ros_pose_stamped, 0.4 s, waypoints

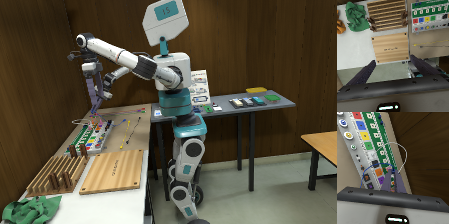R 604 -139 963, 58 12 -80, 75 -45 48, 11. L 410 379 1189, 0 0 -100, 0 -100 0, 128. Base. Camera 100 1493 1481, -1 -94 -34, -99 5 -10
right_pose: {position: {x: 0.6039, y: -0.1392, z: 0.9631}, orientation: {x: 0.799, y: 0.513, z: 0.292, w: 0.114}}
right_gripper: {position: 0.0108}
left_pose: {position: {x: 0.4098, y: 0.3788, z: 1.1890}, orientation: {x: 1.000, y: 0.001, z: 0.000, w: 0.000}}
left_gripper: {position: 0.1280}
base: {forward: 0.0000, left: 0.0000, turn_left: 0.000}

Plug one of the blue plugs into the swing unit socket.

right_pose: {position: {x: 0.5941, y: 0.0159, z: 0.9408}, orientation: {x: 0.883, y: 0.308, z: 0.353, w: 0.006}}
right_gripper: {position: 0.0066}
left_pose: {position: {x: 0.4097, y: 0.3790, z: 1.1889}, orientation: {x: 1.000, y: 0.001, z: 0.000, w: 0.001}}
base: {forward: -0.0001, left: 0.0001, turn_left: 0.000}
